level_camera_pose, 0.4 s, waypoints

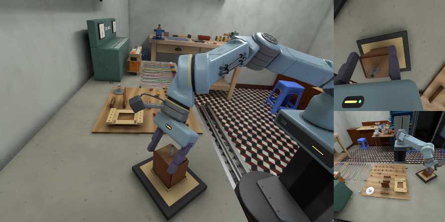R -6 272 283, -40 86 -31, -62 0 79, 65. Base. Camera 377, 5 51 86, 100 -9 0
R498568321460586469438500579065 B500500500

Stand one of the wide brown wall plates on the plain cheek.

R499568321461586469438500579055
